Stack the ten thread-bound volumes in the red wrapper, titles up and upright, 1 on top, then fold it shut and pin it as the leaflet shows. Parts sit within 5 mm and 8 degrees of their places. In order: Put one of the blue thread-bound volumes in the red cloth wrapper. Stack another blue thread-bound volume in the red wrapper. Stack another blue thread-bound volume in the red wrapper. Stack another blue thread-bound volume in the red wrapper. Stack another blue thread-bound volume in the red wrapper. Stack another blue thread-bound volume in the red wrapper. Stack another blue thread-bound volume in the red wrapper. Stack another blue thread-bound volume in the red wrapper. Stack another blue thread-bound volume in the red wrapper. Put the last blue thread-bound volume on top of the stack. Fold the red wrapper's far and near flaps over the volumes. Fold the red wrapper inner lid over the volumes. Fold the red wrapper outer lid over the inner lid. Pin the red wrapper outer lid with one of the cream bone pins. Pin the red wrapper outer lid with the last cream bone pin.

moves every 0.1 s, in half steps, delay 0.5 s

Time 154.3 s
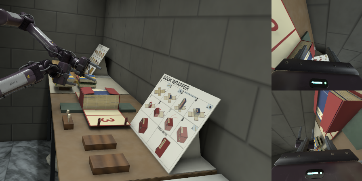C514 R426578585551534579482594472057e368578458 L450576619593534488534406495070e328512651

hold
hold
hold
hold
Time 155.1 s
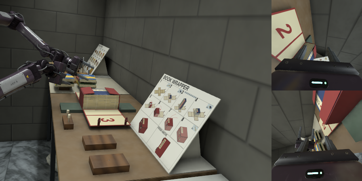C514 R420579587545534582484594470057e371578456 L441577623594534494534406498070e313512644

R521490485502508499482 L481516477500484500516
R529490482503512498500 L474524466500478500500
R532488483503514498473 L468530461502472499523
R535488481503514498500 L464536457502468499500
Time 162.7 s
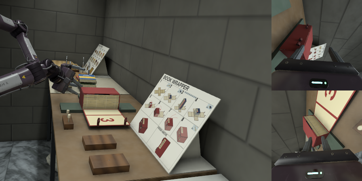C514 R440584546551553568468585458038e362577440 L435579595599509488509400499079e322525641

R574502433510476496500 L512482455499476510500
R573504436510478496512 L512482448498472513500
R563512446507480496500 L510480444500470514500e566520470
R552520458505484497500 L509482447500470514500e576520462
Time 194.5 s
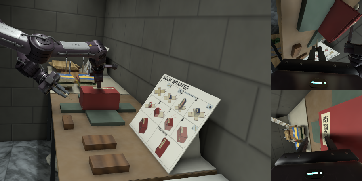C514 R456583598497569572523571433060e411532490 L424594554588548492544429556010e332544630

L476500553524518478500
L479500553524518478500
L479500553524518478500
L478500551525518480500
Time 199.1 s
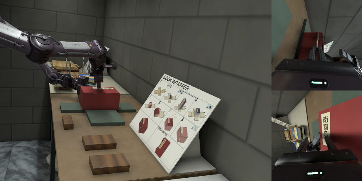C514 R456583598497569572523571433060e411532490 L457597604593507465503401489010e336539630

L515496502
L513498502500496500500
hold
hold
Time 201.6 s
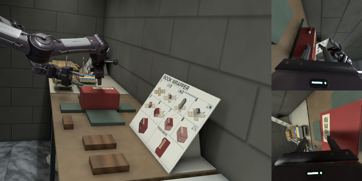C514 R457575592496569572523570433072e413531484 L430584606595508470504401489043e313525642

R493482474
hold
R495496496
hold
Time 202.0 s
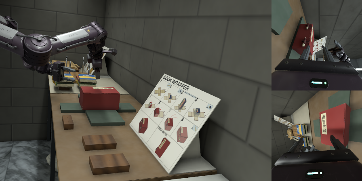C514 R455562578497569572523570433096e416532470 L421579604595508469504401488046e304521643

hold
L498498497
hold
R501500497
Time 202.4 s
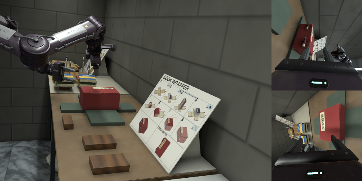C514 R454557572497569572523571433101e416532465 L421579604595508469504401488046e304521643

hold
hold
hold
R498498497
hold
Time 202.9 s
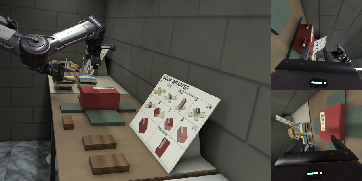C514 R454557572497569572523571433101e416532465 L421579604595508469504401488046e304521643

hold
hold
hold
hold
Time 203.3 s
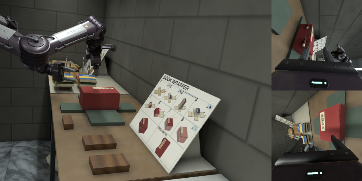C514 R454557572497569572523571433101e416532465 L421579604595508469504401488046e304521643

hold
hold
hold
hold
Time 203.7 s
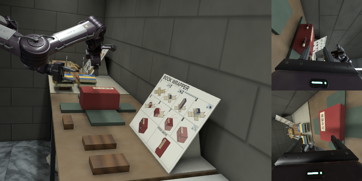C514 R454557572497569572523571433101e416532465 L421579604595508469504401488046e304521643

done
